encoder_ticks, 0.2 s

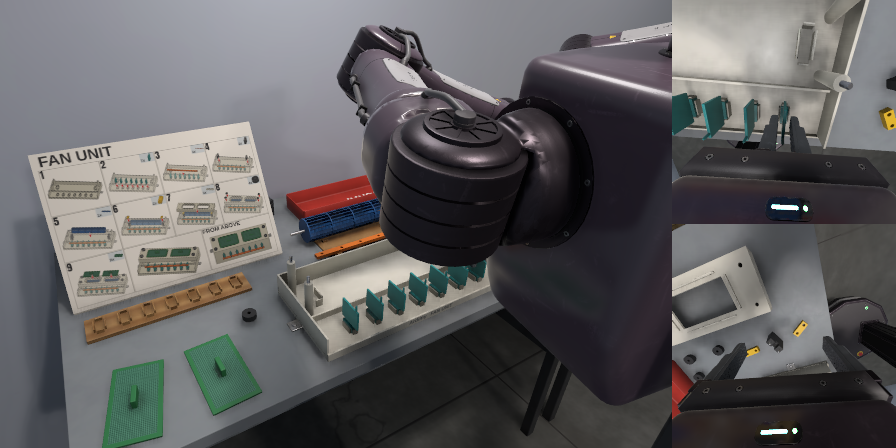R joints 122 53 -133 101 -70 15 -133, 484 -319 130, 0 0 -100, -100 5 0, 110. L joints 98 -10 -114 81 -65 11 12, 411 -111 47, 0 0 -100, 17 -98 0, 16. Torso joints 700. Base. Camera -198 417 569, 81 -30 -51, -34 -94 1
3432,2648,535,3196,1252,2218,533,110,3159,1929,746,2971,1305,2176,2190,16,700,0,0,2048

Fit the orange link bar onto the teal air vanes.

3432,2647,535,3196,1252,2217,534,110,3205,1953,772,2995,1281,2210,2153,34,700,0,0,2048
